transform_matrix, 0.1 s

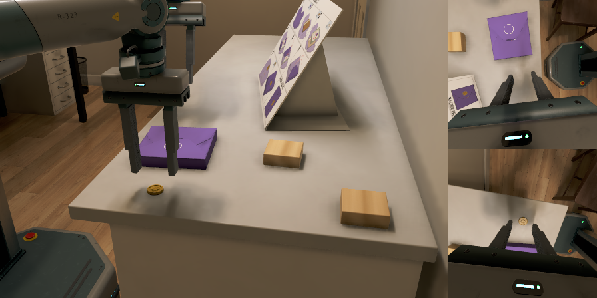R 603 -299 870, 1 0 -100, -100 1 -1, 55. L 556 9 930, 2 -27 -96, -100 -6 0, 50. Base. Camera 848 -934 1224, -17 88 -44, 98 18 -2
right matrix: -0.014 -1.000 0.005 0.603 -1.000 0.014 0.002 -0.299 -0.002 -0.005 -1.000 0.870; gripper: 0.055
left matrix: 0.054 -0.998 0.017 0.556 -0.961 -0.057 -0.269 0.009 0.269 -0.002 -0.963 0.930; gripper: 0.050
base: 0.000 0.000 0.000

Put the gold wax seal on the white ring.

right matrix: -0.014 -1.000 0.007 0.603 -1.000 0.014 0.000 -0.300 0.000 -0.007 -1.000 0.868
left matrix: 0.055 -0.998 0.011 0.556 -0.963 -0.056 -0.262 0.010 0.263 0.004 -0.965 0.928
